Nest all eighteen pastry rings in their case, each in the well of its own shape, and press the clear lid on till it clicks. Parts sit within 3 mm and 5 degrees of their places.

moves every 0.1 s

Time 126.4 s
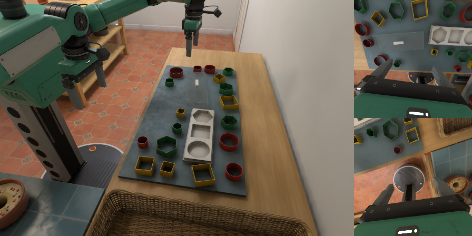C541 R435592379500600500471500404110e398549295 L517595468500600500470500405110e470554548

R499499500 L499499500
B501502503
B504509512
B507517524
B510526536
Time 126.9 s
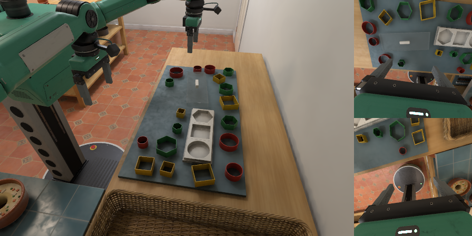C541 R442592387500600500476500403110e406549300 L518594480500600500474500403110e469554555

B513534547
B516541557
B517546564
B518550570
B519553574
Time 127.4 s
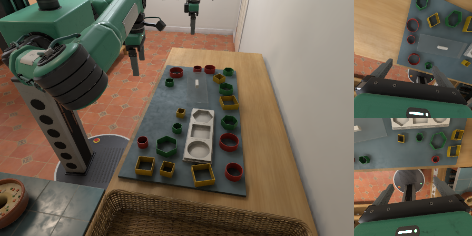C541 R467592432500600500499500400110e450549335 L520595540500600500498500400110e455554598

B520555577
B520555576
B519552573
B518549569
B516545563
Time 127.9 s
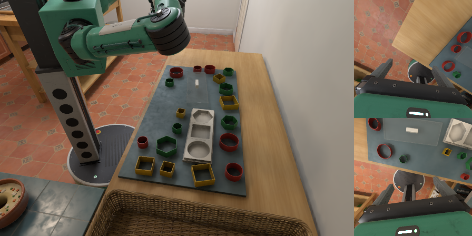C541 R482592490500600500527500404110e493549393 L503595608500600500525500403110e424554647

B514539554
B512531544
B510524534
B507515522
B503507510
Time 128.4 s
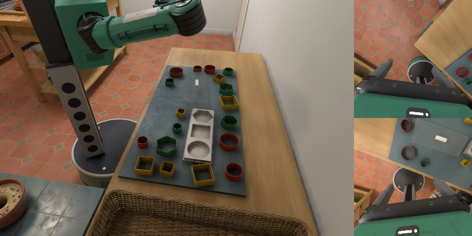C541 R483592518500600499539500408110e509549428 L489595639500600500538499407110e403554669

hold
hold
hold
hold
R501503494500502500460
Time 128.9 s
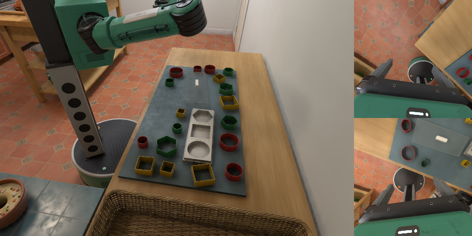C541 R484592518500600500539500408109e509549430 L489595639500600500538500407110e402554670

R503508485500503500460 L499499499
R505515474500505500460
R507520465500508500470
R509524460500509500500
R509525458500510500500e477520454
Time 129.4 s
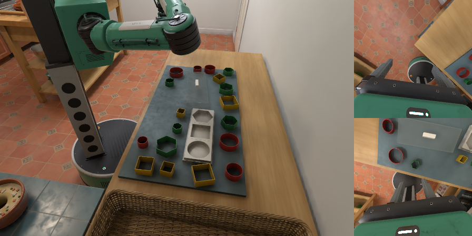C541 R488603501500600500526500404048e503558413 L489594638500600500538500407110e402554670

R510526457500510500500
R510526457500510499500
R509526457499510499500
R509525457499510500500
R510525457500510500500 L499499500
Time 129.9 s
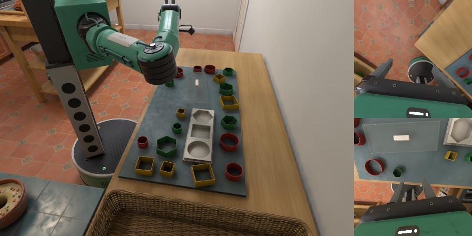C541 R494617478500600500507500400048e485570388 L489594638500600500538500407110e402554669

R510526458500510500500
R509526458499510500500
R509526458499510499500
R510525457499510499500
R510525457500510500500
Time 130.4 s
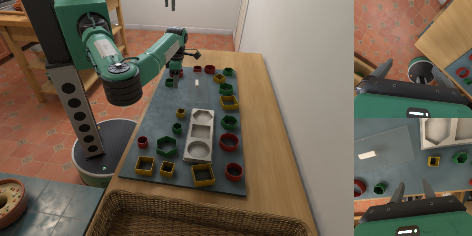C541 R500632455500600500488500401048e462577372 L489594638500600500538500407110e402554669

R509525458500510500500
R509525459499510499500e468504489
R508523462499509499500e474504491 Le502502500
R507519468500507500500e479504494
R505513477500505500500e487501496
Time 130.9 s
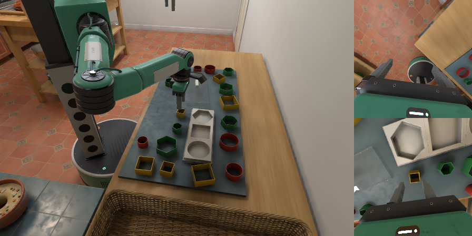C541 R505645435499600500472500404048e445578365 L489594638500600500538500407110e402554669

R502508486499504500500e494500498
R501502494
R500500499500500499500
hold
hold
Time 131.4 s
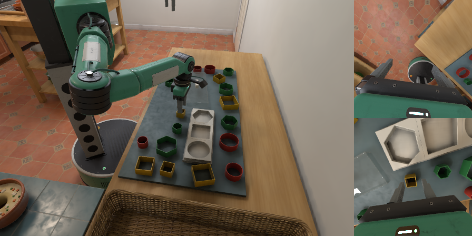C541 R505646432500600500470500404048e442579365 L489594638500600500538500407110e402554670

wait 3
R498498501
hold
R499498501
hold
hold
R498502502500501500500
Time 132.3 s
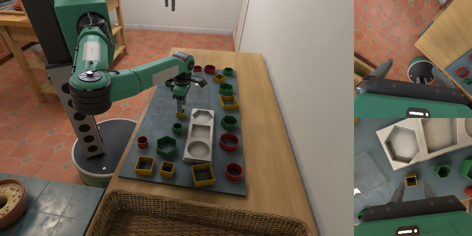C541 R505646433500600500470500405048e442579365 L489594638500600500538500407110e402554669

R498506504
R498507505500501500500
R498506504
R498508503500501500500
R499510501
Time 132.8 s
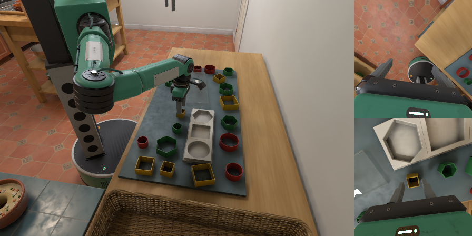C541 R505650435500600500468500405048e445578365 L489594638500600500538500407110e402554669

R499509500
R499506500
R499503500
hold
hold
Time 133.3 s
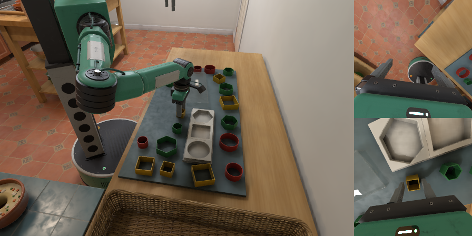C541 R505653435499600500468500405048e446578366 L489594638500600500538500407110e402554669

hold
R499499500500500500480
hold
hold
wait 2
R499499500500500499493
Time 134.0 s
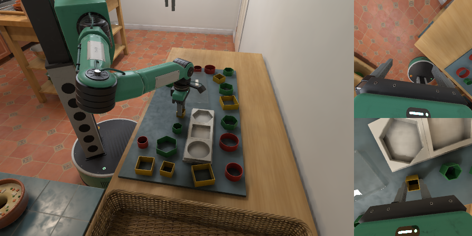C541 R505653435499600500468500405033e446578366 L489594638500600500538500407110e402554670

R499499500500500499504
hold
hold
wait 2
R499492501500500501500
R499484501
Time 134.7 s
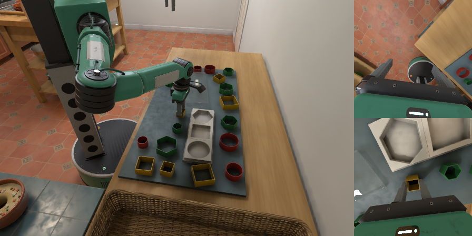C541 R505652435500600500468500405033e445578366 L489594638500600500538500407110e402554670

R499477501
R500473499
R503474493500499500500
R508479486500497500500
R515487476500496500500
